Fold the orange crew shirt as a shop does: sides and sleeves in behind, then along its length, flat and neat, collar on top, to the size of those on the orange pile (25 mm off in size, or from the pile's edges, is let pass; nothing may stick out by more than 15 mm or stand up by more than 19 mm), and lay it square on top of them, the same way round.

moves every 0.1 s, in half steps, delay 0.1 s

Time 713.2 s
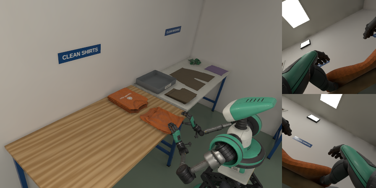C531 R630779619409505541495400503077t515501625i521593626m504594625r488594622l473595607e750764603 L599778584442506581503600495077t515499624i521407625m504407625r487406622l473405607e606774464

R492500508
R489500510
R492498506
Lt500502500
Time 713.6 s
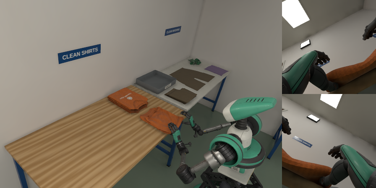C531 R628779621409505541495400503078t515500624i521593626m504594625r488594622l473595607e749764603 L599778584442506581503600495077t515499624i521407625m504407625r487406622l473405607e606774464

hold
Lt500503500
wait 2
R500502500t500504500i500498500m500497500r500499500l500498501 Lt500500499i500504500m500503500r500503500l500502501
R500504500t500506500i500496500m500495500r500496500l500496502 L500502500t500497499i500507500m500505500r500505500l500504502
R500506500t500506500m500495500l500496502 L500504500t500496500m500505500r500505500
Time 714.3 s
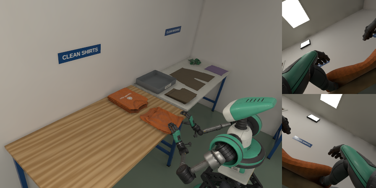C531 R628779621409505541495400503075t515502624i521592626m504592625r488593622l472594608e748764603 L599778584442506581503600495075t515499624i521410625m504408625r487408622l473406608e606774464

R500506500t500506500i500496500m500495500r500496500l500496501 L501504498t500494500i500506500m500505500r500505500l500504501
R501506498t500505500i500496500m500495500r500496500l500494501 L501504498t500494500i500506500m500505500r500505500l500506501
R501506498t500505500i500496500m500495500r500496500l500497500 L501504498t500495500i500506500m500505500r500505500l500506500
Rt500505500i500496500m500495500r500496500l499500499 L500506500t500495500i500506500m500505500r500505500l500505500
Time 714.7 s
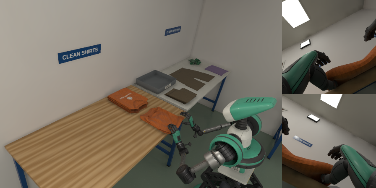C531 R628780621409505541495400502062t515509624i521587626m504585625r488588622l473584611e748765603 L599779583442506581503600495061t515492624i521418625m504415625r487414622l473414609e607775464

R502504501t500505500i500496500m500495500r500496500l499503498 L500506500t500495500i500505500m500505500r500505500l500504500
R502506501t500504500i500496500m500495500r500495500l499503498 L500506500t500495500i500505500m500505500r500505500l500505500
R500506500t500504500i500495500m500495500r500495500l499504498 Lt500495500i500504500m500505500r500505500l500505500
R500506500t500504500i500495500m500495500r500495500 L500504500t500496500i500504500m500505500r500505500l500505500
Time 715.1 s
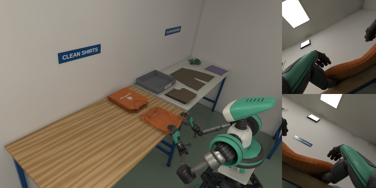C531 R628782621409505541495400503051t515514624i521582626m504579625r488582622l473582611e748765602 L599780583442506581503600495049t515487624i521424625m504421625r487421622l473420609e607775464

R500504500t500504500i500495500m500495500r500495500l499508498 L500506500t500496500i500504500m500505500r500505500l500505500
R501506498t500504500i500495500m500495500r500495500 L502506499t500496500i500504500m500505500r500505500l500505500
R501504498t500504500i500494500m500495500r500494500 L502504499t500496500i500504500m500505500r500505500l500505500
R500506500t500504500i500494500m500495500r500494500 L501504498t500496500i500504500m500505500r500505500l500505500
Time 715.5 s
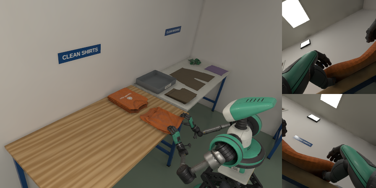C531 R628783621409505541495400503041t515518624i521575626m504573625r488576622l472589609e747766602 L600781583442506581503600495039t515482624i521429625m504427625r487427622l473426609e607775464

R500504500t500504500i500494500m500495500r500494499 L500506500t500496500i500504500m500505500r500505500l500505500
R500506500i500494500m500495500r500494500 L500506500t500496500i500504500m500505500r500505500l500505500
Rt500503500i500494500m500495500r500495500 L500506500t500495500i500504500m500505500r500505500l500505500
R502506501t500504500i500494500m500495500r500495500 L501504498t500495500i500504500m500505500r500505500l500505500
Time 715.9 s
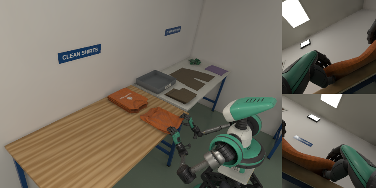C531 R628784621409505541495400503030t515522624i521567626m504566625r488568622l472590609e747766602 L600783583442506581503600495028t515478624i521434625m504434625r487433622l473433609e608775465

R500504500i500494500m500495500r500494500 L501504498t500495500i500504500m500505500r500505500l500505500
R500506500t500504500i500494500m500495500r500495500 L500504500t500495500i500504500m500505500r500505500l500505500
R500504500t500504500i500494500m500495500r500495500 L500506500t499495500i500504500m500505500r500505500l500505500
R501504498t500504500i500493500m500495500r500494500 L500504500t499495500i500504500m500505500r500505500l500505500
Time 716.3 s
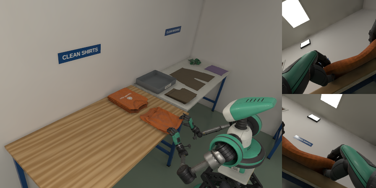C531 R628785621409505541495400502019t515526624i521560626m504560625r488562622l472590609e746767602 L600784583442506581503600495017t516472624i521439625m504440625r487440622l472439609e608776465

R501504498t500504500i500493500m500495500r500495500 L501504498t500495500i500504500m500505500r500505500l500505500
R500506500t500504500i500493499m500495500r500494500 L501504498t500494500i500505500m500505500r500506500l500505500
R502506501t499505500i500492499m500495500r500494500 L500506500t500494500i500505500m500506500r500506500l500505500
R500506500t499505500m500494500r500494500 L500506500t500493500i500506500m500506500r500506500l500505500
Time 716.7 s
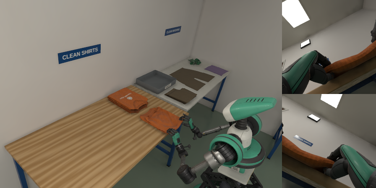C531 R629786621409505541495400503009t516530625i521552626m504554626r488555622l472590609e746767601 L600785583442506581503600495009t515468625i521443626m504445626r487446622l472445609e608776465

R500504500t500507499m500494499r500494499 L500506500t500491499i500507499m500507499r500506500l500505500
R500502500t500504499i500497499m500499499r500495499 Lt500496499i500508499m500507499
Rt501517495i499491497m500496498 Lt500492498i500505499m500504498
Rt502528490i498485494m501494497l500499500 Lt501480494i499511496m501507496
